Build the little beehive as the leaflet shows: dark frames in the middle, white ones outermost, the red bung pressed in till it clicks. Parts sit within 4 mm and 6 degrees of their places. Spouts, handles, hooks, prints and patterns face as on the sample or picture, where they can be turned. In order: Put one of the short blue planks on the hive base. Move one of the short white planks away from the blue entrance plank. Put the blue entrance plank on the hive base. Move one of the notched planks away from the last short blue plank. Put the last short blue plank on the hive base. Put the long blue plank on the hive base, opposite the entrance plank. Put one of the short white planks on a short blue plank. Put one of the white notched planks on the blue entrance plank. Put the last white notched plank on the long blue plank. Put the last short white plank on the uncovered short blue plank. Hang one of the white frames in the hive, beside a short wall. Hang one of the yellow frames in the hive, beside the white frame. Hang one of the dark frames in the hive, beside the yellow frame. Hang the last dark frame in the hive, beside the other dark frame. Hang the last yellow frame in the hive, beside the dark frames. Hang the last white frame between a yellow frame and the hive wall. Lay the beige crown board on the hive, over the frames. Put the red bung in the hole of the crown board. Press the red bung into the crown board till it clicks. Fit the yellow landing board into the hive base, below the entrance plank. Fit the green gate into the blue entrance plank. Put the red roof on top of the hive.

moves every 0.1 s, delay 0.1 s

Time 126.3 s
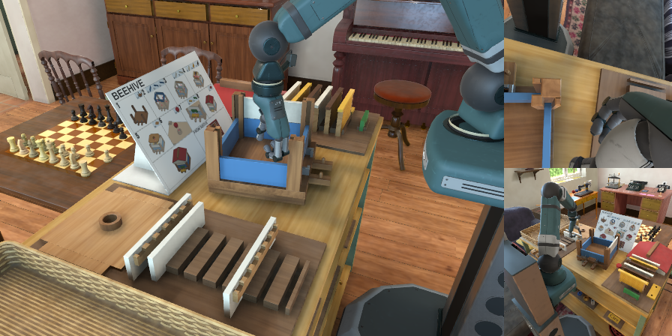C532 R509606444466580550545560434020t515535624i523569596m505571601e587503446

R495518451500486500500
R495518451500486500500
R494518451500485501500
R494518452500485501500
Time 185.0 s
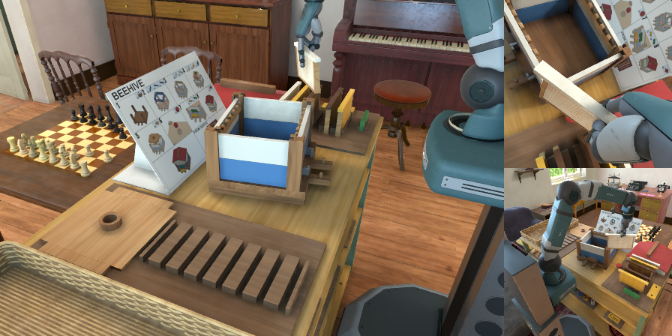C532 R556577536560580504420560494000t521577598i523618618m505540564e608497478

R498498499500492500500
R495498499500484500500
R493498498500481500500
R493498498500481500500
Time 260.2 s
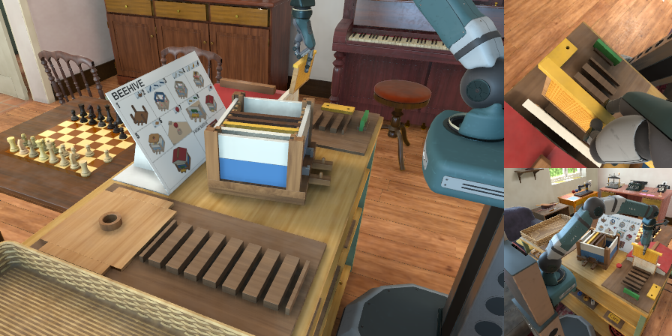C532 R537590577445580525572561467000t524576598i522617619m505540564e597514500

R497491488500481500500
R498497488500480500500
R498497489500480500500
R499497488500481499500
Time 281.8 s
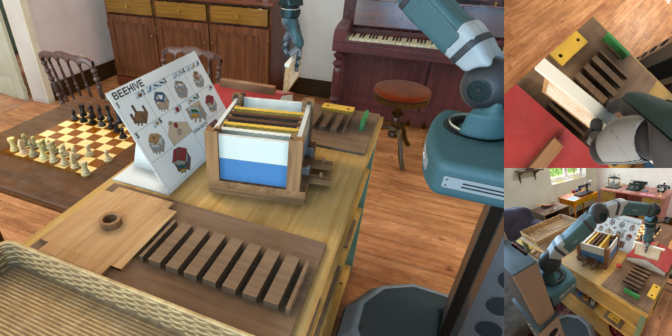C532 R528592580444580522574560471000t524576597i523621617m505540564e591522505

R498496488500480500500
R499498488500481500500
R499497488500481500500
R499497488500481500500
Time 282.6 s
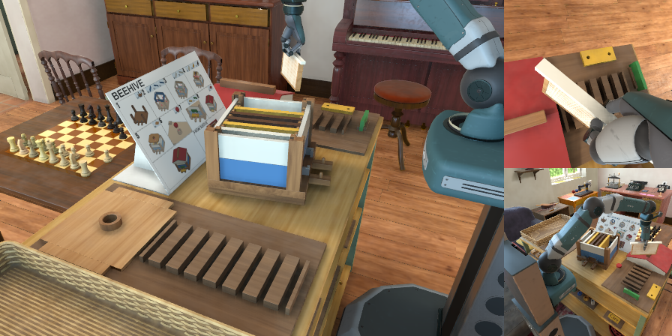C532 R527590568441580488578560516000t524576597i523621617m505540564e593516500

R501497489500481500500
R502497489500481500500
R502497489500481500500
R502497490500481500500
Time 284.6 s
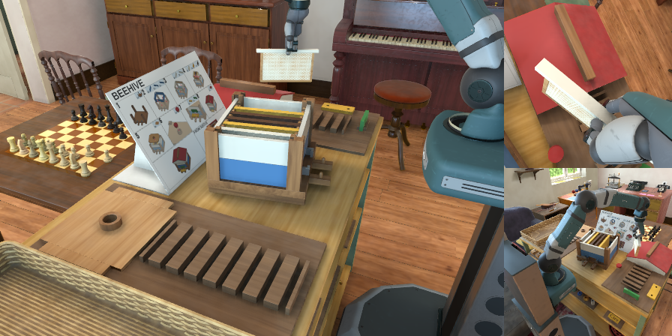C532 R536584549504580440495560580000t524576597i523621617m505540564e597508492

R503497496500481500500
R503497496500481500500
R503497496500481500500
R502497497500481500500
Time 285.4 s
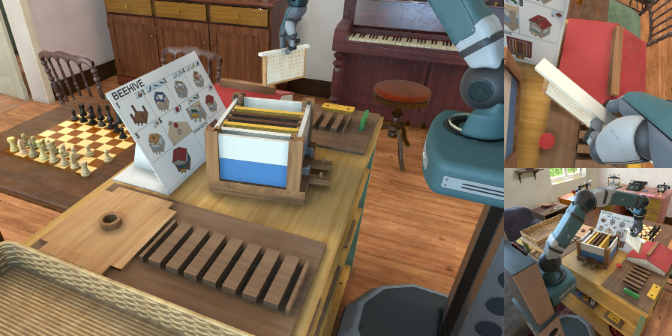C532 R539582546535580451453560565000t524576597i523621617m505540564e597507491

R501497498500481500500
R501498499500481500500
R501497499500481500500
R500497499500481500500
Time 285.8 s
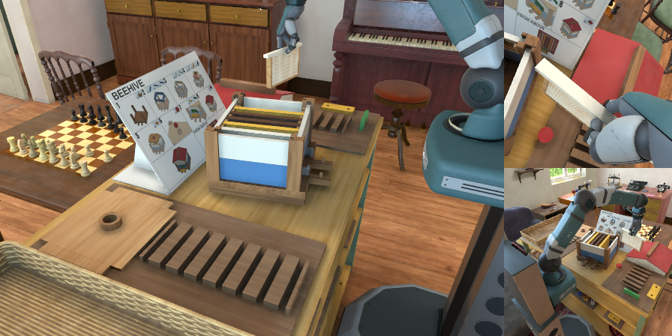C532 R540581546548580463437560549000t524576597i523621617m505540564e596508491

R499497499500481500500
R499498499500481500500
R499498499500481500500
R498497499500481500500
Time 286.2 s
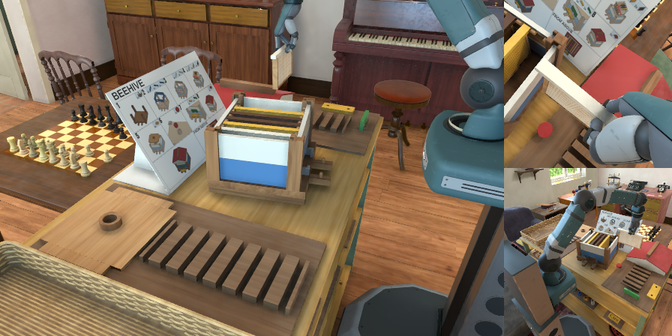C532 R540580546556580478425560529000t524576597i523621617m505540564e596508490

R498497499500481500500
R497497499500481500500
R497497499500481500500
R496497497500481500500
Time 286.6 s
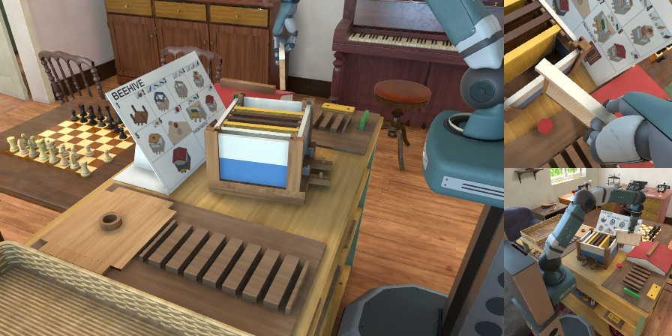C532 R539579547560580495420560507000t524576597i523621617m505540564e594508490

R496497496500483500500
R497498497500489500500
R499499499
hold
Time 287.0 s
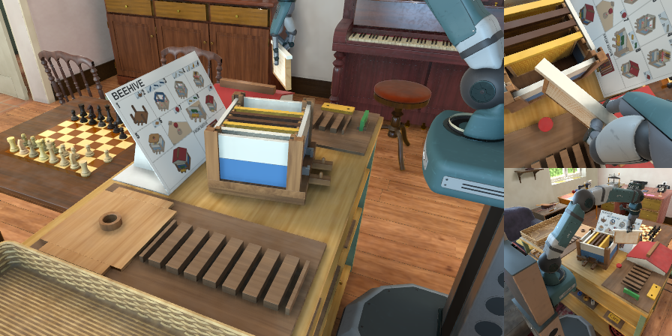C532 R538578546560580505420560493000t524576597i523621617m505540564e594508489

hold
R499499491500507500500
R498498483500514500500
R497497480500518501500
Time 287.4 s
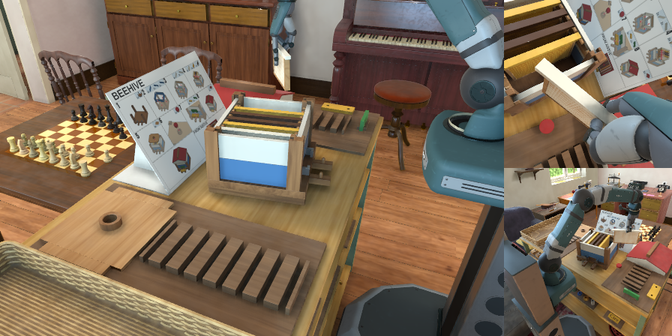C532 R537578542560580499420560501000t524576597i523621617m505540564e595507487

R498498482500519500500
R498499484500519500500
R497499485500519500500
R497499484500519500500
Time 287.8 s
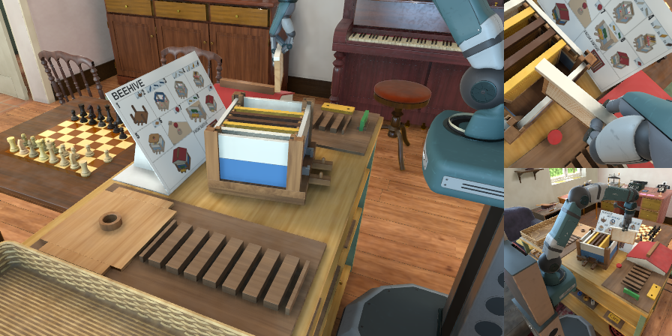C532 R536577535558580485423560520000t524576597i523621617m505540564e596504484

R496498484500519500500
R496499484500519500500
R496499484500520500500
R496499484500520500500
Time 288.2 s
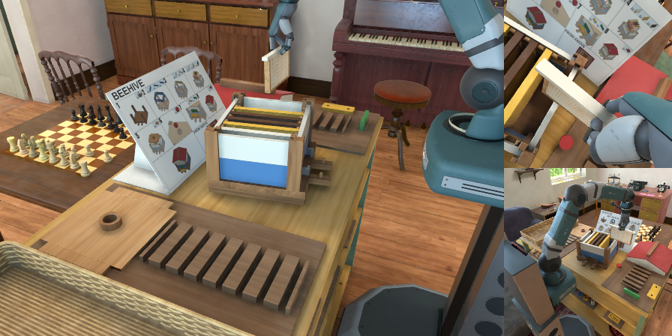C532 R534577527550580467433560544000t524576597i523621617m505540564e598502481

R495498485500519501500
R494499485500519501500
R494498485500519500500
R494499485500519500500
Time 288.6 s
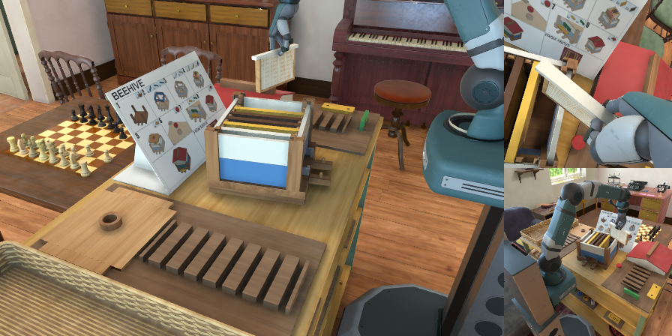C532 R531576520539580454448560561000t524576597i523621617m505540564e599500477

R494499485500519500500
R494499486500519500500
R493498486500519500500
R492498486500519500500
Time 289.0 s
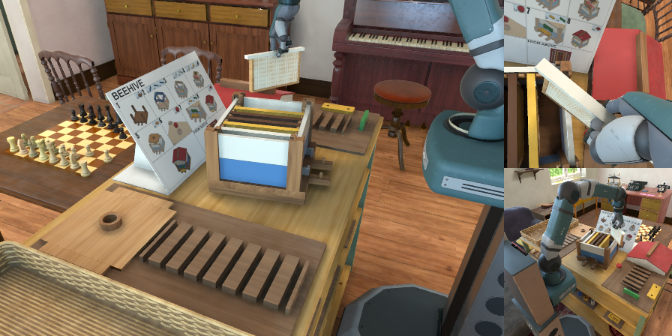C532 R528576513524580445467560573000t524576597i523621617m505540564e600498474

R493499486500519500500
R493499487500519500500
R492499488500519501500
R491499488500519501500
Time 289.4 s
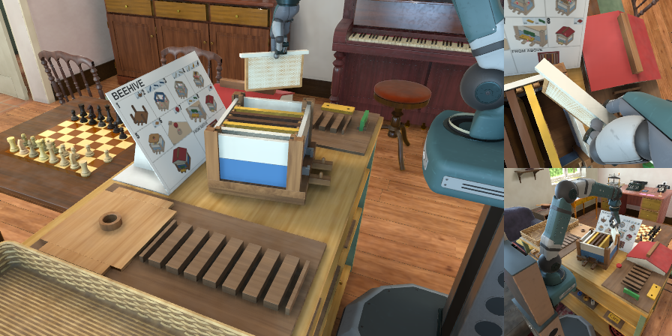C532 R524575508508580441489560579000t524576597i523621617m505540564e601497472

R491499487500519500500
R492498488500519500500
R492499489500519500500
R492502490500519500500
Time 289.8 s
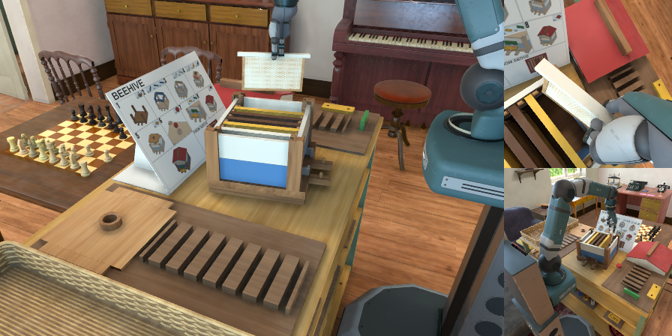C532 R519575503490580441511560579000t524576597i523621617m505540564e601497469

R492506491500517500500
R495511494500511500500
R498514497
R500510500
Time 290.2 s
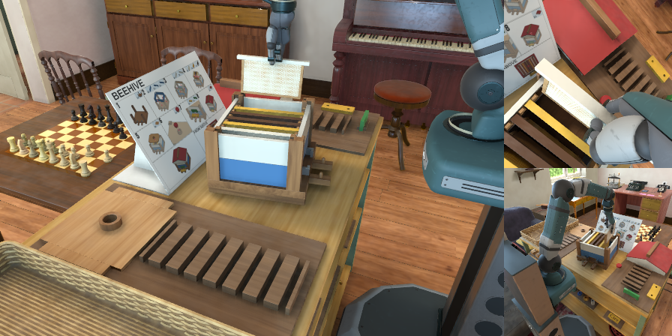C532 R517579500480580443525560576000t524576597i523621617m505540564e600497469

hold
hold
hold
R499506497500501499500
R498514494499502498500
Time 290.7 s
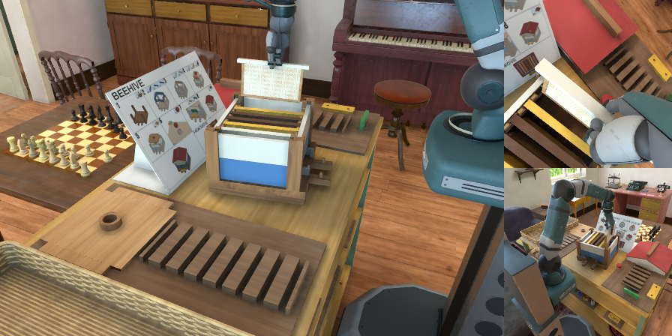C532 R517580500481580443525560576000t524576597i523621617m505540564e600497469

R498524494
R498531496
R499534497
R499535498
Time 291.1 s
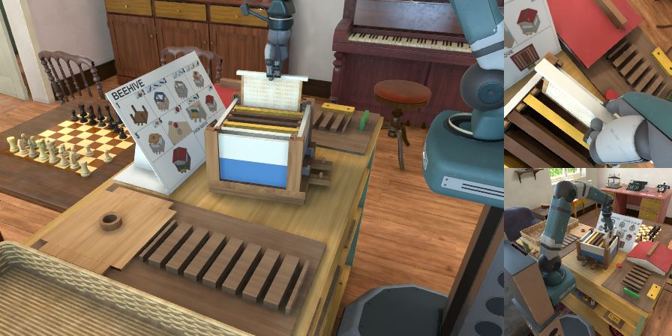C532 R516591498481580443527560575000t524576597i523621617m505540564e595500470

R499534498
R500531498
R500524498
R500517499
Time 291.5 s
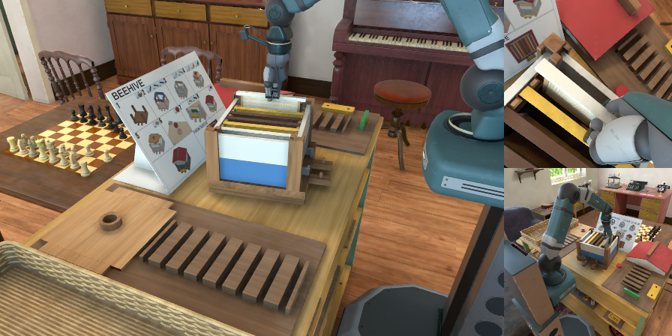C532 R515604497481580443527560575000t524576597i523621617m505540564e592502472

R500512500
R501509500
hold
hold
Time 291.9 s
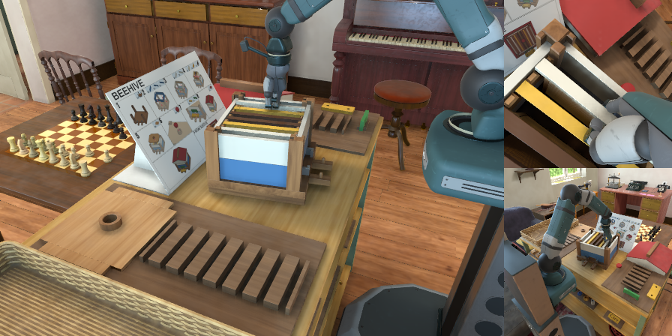C532 R516610497481580443527560575000t524576597i523621617m505540564e590504473

hold
Ri502512491
Ri502510493
Ri503508494
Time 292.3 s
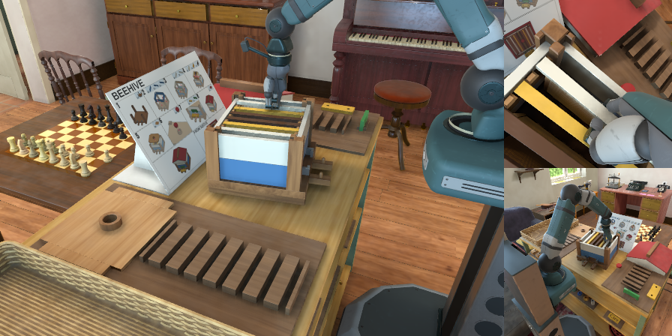C532 R516610497481580443527560575000t524576596i523626613m505540564e590504473

Ri503508493
R500501500i502508493
Ri500508493
Ri499502498
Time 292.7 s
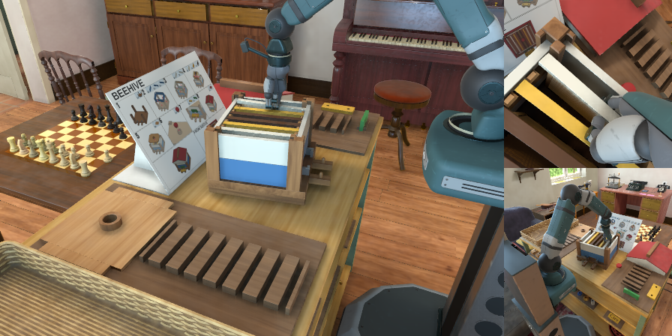C532 R516610497481580443527560575000t525578594i526635606m505540564e589504472

Ri498498502
Ri497495504
Ri498497503
Rt499500500i500498501
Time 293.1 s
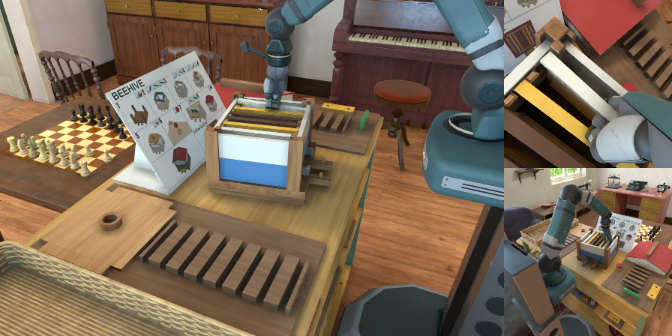C532 R516610497481580443527560575000t525579594i523631610m505540564e589504473

Ri501501500
Rt499500500
Rt498500500
R500498500
R499491498t498501500
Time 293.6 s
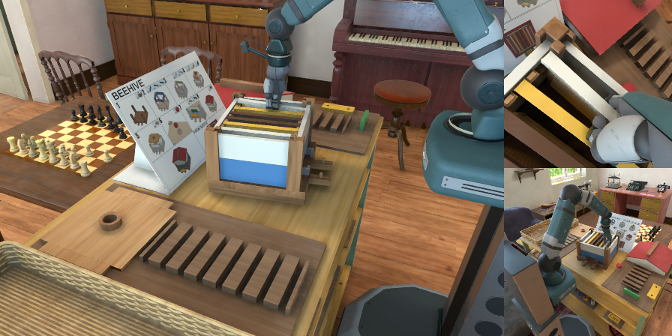C532 R516610497481580443527560575000t523579594i524632609m505540564e589504473

R499483497t498501500
R500474498i500501500
R500469499
R500473500
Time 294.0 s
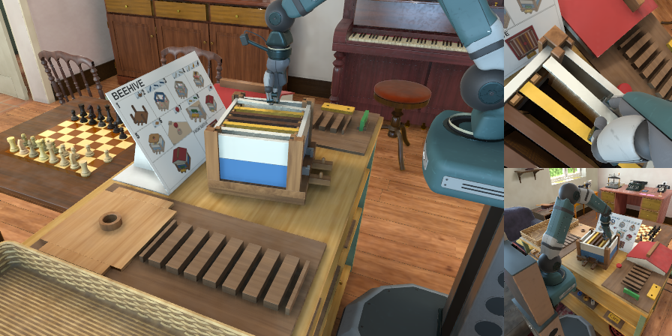C532 R515602496481580443527560575000t521579594i524633608m505540564e593501470

R500481500i500501499
R500491500
hold
hold
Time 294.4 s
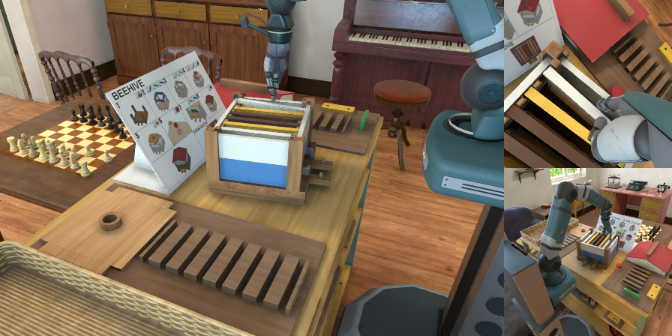C532 R515595496481580443527560575000t521579594i524631610m505540564e595500470

Ri501503498
R499498500
R498488501
R494478502500499500500
R480478507500497500500
